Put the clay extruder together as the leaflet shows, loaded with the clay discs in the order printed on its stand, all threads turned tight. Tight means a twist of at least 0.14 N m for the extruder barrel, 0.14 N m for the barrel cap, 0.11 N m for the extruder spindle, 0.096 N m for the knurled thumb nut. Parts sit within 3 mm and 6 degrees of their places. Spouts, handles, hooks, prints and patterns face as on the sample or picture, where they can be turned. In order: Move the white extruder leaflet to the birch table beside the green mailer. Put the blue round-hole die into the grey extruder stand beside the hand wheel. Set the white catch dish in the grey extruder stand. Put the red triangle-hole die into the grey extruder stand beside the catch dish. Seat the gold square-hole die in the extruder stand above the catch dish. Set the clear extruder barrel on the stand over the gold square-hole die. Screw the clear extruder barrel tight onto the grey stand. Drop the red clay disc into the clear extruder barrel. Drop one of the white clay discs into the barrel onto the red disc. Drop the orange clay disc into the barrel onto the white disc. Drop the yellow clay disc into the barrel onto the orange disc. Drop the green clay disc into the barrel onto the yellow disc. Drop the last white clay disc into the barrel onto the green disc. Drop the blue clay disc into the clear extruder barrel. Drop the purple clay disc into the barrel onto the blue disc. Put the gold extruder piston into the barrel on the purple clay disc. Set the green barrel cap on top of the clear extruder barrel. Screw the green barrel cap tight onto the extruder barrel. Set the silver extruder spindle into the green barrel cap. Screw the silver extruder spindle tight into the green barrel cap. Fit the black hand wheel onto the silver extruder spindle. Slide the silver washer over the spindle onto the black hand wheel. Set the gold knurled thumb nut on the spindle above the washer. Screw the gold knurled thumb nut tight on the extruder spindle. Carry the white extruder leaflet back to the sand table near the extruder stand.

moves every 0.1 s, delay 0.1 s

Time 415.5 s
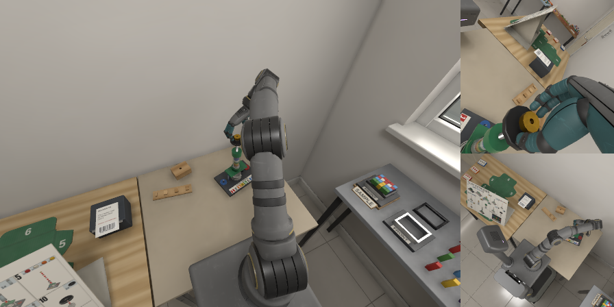C548 R506621383498600496409497458033t512517604i518562605m504562605e517567322

R500499500500501500500t500504500i500495500m500495500
hold
R500499500500501500500t500504500i500495500m500495500
R500500500500501500500t500504500i500495500m500495500
Ri500495500m500495500
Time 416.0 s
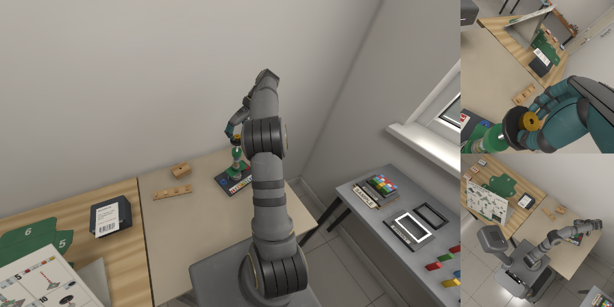C548 R506621383498600496409497459024t513520604i518557605m504557605e517567322

R500500500500502500500t500499500i500495500m500495500
R500500500500503500500i500501500m500495500
R501500500500510500500t501506499i499497499m500499499
R501500501500520500500t502515496i499492497m500498498
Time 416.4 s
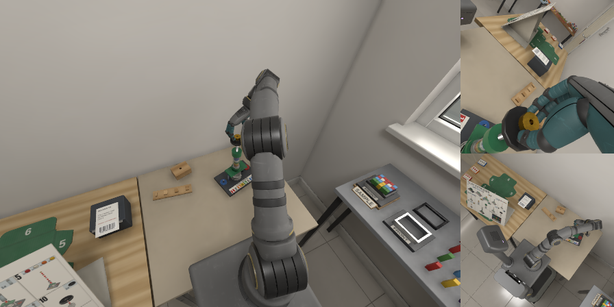C548 R505621383498600496408497461021t512520604i518554606m504552606e517567322

R501500500500537500500t502517496i499490497m500497498
R500499500500551500500m500495498
R500499500500561499500i500489497
R500499500500564500500t501515496
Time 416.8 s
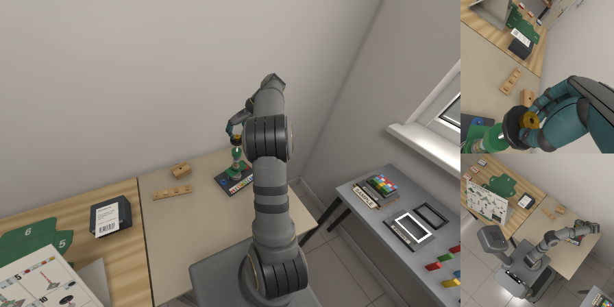C548 R506621383497600497400497496018t513523604i517554605m503552605e517560314

R500499500500565500500t502517495i499488496m500495498
R501500499500565500500t503520494i499487496m500494498
R501500499500559500500t503521493i499487495
R500500500501553500500i499486495
